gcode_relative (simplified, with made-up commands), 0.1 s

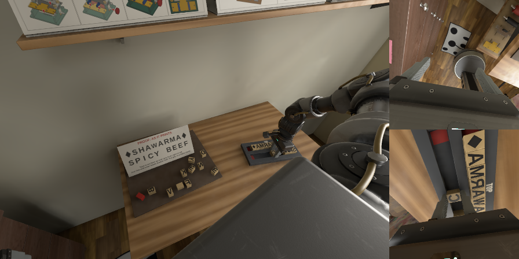R 287 -667 35, 0 0 -100, 90 -43 0, 31. L 400 345 203, 0 0 -100, 0 -100 0, 110. Base. Head -35 47. Camera 116 -46 744, 56 -39 -73, -57 -82 0

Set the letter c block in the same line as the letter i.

T1 G91 G1 X0.0 Y0.0 Z0.0 A0.0 B0.0 C0.0 S43.9
